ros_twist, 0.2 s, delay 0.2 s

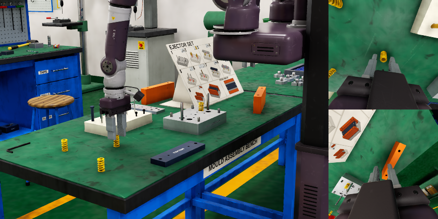R 330 -452 179, 1 0 -100, -63 -78 -1, 26. L 439 257 42, 0 0 -100, -2 -100 0, 36. Base. Camera -541 1332 487, 57 -78 -25, -81 -59 -2

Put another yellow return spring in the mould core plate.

right_twist: {linear: {x: 0.000, y: 0.000, z: 0.000}, angular: {x: 0.00, y: 0.00, z: 0.00}}
right_gripper: {position: 0.026}
left_twist: {linear: {x: 0.000, y: 0.000, z: 0.000}, angular: {x: 0.00, y: 0.00, z: 0.00}}
left_gripper: {position: 0.036}
cmd_vel: {linear: {x: 0.000, y: 0.000}, angular: {z: 0.00}}
